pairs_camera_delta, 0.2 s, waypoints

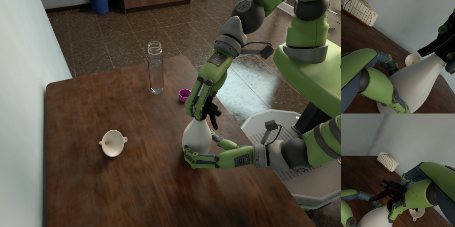R 81 -7 573, -20 81 55, -64 32 -70, 28, tips 14 21 147, 23 64 144, 6 64 143. L 89 81 655, -61 -26 75, 76 -48 44, 86, tips 16 9 144, 24 -91 144, 7 -91 145. Camera 1345, 0 -68 -73

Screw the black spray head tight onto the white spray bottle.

R: position x=+3 y=+2 z=+0 rotation rx=+0.7 ry=+17.6 rz=+19.1 grip=-15 thumb thumb_x=+2 thumb_y=+17 thumb_z=+0 index index_x=-2 index_y=-13 index_z=-4 middle middle_x=+0 middle_y=-5 middle_z=-2 | L: position x=+0 y=+0 z=+1 rotation rx=+0.1 ry=+0.0 rz=-0.1 grip=-15 thumb thumb_x=+1 thumb_y=-18 thumb_z=+4 index index_x=-1 index_y=+12 index_z=+0 middle middle_x=+0 middle_y=+10 middle_z=-1
